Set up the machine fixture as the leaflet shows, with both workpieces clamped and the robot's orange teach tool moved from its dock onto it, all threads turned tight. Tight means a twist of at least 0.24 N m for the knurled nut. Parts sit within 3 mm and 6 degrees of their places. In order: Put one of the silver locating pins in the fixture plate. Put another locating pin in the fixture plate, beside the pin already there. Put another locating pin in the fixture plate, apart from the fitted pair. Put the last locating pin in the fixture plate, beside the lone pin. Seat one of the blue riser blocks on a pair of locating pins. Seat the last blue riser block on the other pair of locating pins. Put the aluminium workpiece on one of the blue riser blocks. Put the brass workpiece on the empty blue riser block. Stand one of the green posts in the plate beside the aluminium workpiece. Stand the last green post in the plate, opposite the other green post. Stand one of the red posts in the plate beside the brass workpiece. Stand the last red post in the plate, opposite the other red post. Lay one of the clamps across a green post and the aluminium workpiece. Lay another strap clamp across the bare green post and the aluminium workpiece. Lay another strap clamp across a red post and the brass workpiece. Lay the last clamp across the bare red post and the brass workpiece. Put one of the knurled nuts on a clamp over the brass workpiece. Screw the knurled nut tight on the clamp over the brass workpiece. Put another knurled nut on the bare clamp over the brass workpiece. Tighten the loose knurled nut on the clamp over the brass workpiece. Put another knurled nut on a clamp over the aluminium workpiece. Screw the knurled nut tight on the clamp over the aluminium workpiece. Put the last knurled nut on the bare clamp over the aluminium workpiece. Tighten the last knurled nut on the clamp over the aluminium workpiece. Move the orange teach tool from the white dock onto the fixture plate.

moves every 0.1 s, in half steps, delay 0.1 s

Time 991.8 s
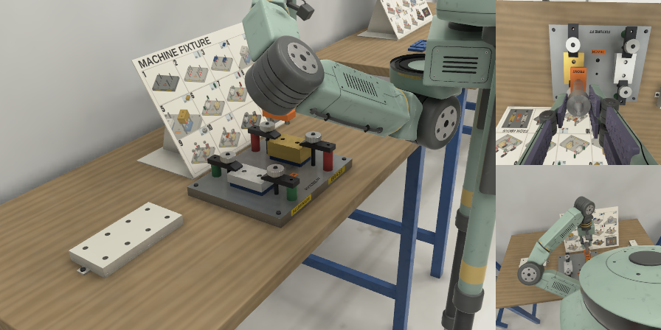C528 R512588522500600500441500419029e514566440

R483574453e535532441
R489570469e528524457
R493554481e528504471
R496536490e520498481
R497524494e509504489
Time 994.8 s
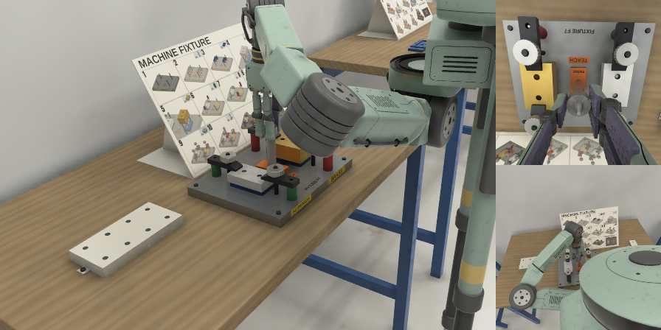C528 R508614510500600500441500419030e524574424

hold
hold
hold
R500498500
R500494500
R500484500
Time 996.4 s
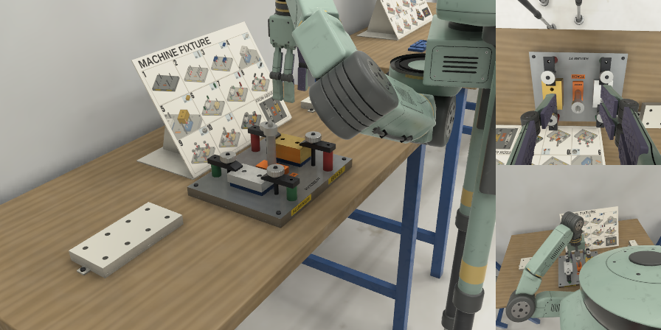C528 R522588499499600500441500419060e537566418

R520486483e514500492
R512492492e507500496
Re503498497
hold
hold
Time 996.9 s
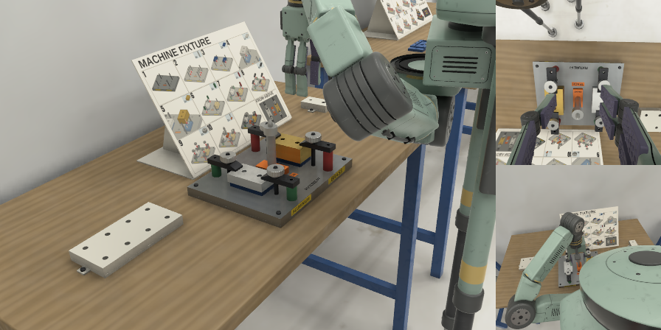C528 R526585496500600500441500419060e539566417

R500500500
hold
hold
hold
hold
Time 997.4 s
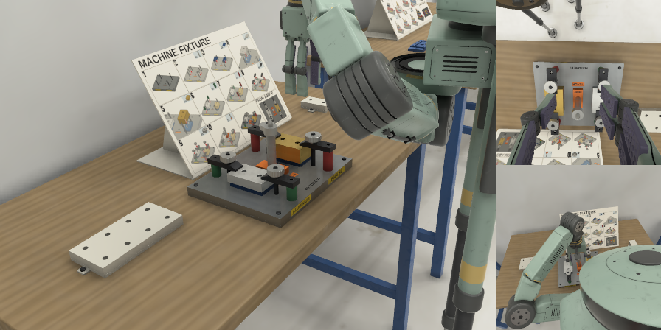C528 R526585496500600500441500419060e539566417

hold
hold
hold
hold
hold
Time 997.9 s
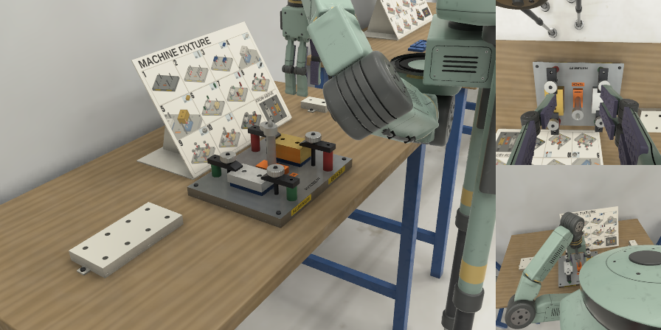C528 R526585496500600500441500419060e539566417

done
